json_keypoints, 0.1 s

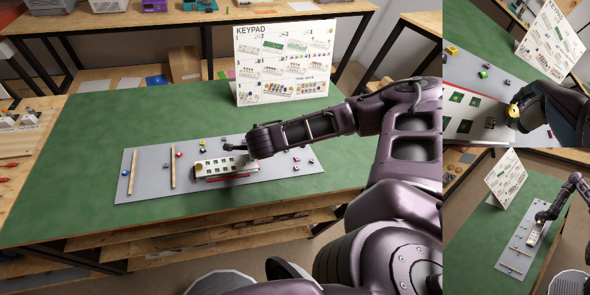R 421 -274 46, -1 0 -100, 80 -60 -1, 19, tips 11 23 104, 20 55 105, 4 53 105, -8 35 47, -18 35 42. Base. Head -24 52. Camera 120 -33 556, 57 -25 -78, -40 -92 0
{"arm": {"points": [421.8, -274.0, 166.1, 405.2, -262.0, 46.2, 436.2, -285.4, 45.9], "thumb": [10.9, 22.6, 104.4], "index": [20.0, 55.2, 105.5], "middle": [4.5, 53.0, 104.9], "ring": [-8.2, 35.2, 47.2], "little": [-18.4, 35.2, 42.4]}, "base": [0.0, 0.0, 0.000], "head": [-0.412, 0.900]}

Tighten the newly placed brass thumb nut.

{"arm": {"points": [421.9, -273.5, 166.6, 399.6, -263.4, 46.8, 441.9, -283.3, 46.4], "thumb": [11.4, 19.3, 104.4], "index": [20.0, 60.2, 105.5], "middle": [4.5, 58.0, 104.9], "ring": [-8.2, 35.4, 47.2], "little": [-18.2, 35.3, 42.3]}, "head": [-0.410, 0.901]}
